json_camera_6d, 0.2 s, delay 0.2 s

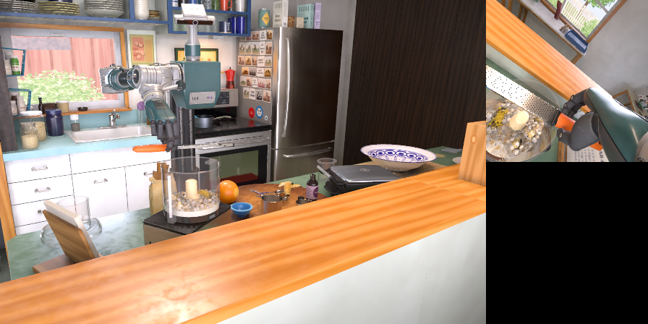R -223 -48 1138, -1 96 27, 54 23 -81, 23, tips 15 27 124, 24 65 125, 7 66 125, -10 43 56, -22 42 51. Base. Camera 612, 1 -96 -27
{"arm": {"position": [-0.223, -0.048, 1.138], "rotation": [0.844, -0.138, 0.518, 0.536, 0.229, -0.813], "gripper": 0.023, "thumb": [0.015, 0.027, 0.124], "index": [0.024, 0.065, 0.125], "middle": [0.007, 0.066, 0.125], "ring": [-0.010, 0.043, 0.056], "little": [-0.022, 0.042, 0.051]}, "base": [0.000, 0.000, 0.000]}

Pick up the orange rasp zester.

{"arm": {"position": [-0.230, -0.013, 1.136], "rotation": [0.857, -0.156, 0.491, 0.515, 0.236, -0.824], "gripper": 0.009, "thumb": [0.017, 0.040, 0.120], "index": [0.023, 0.058, 0.123], "middle": [0.006, 0.060, 0.123], "ring": [-0.011, 0.043, 0.055], "little": [-0.021, 0.042, 0.051]}, "base": [0.000, 0.000, 0.000]}
